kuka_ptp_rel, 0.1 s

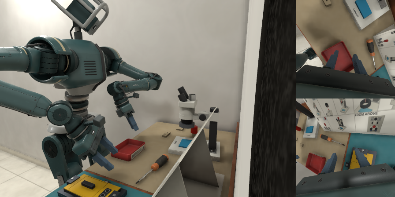R joints 73 95 -109 129 -116 24 32, 356 -303 132, 49 39 -78, 26 -92 -29, 56. L joints 67 10 -101 123 45 -105 152, 306 5 124, 39 10 -92, 61 -78 17, 44. Torso joints 491. Base. Camera 631 -758 418, -31 93 -18, 95 31 -2

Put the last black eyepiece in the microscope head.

R: PTP_REL {A1 0.01, A2 1.23, A3 0.94, A4 -0.11, A5 0.92, A6 2.91, A7 1.15}
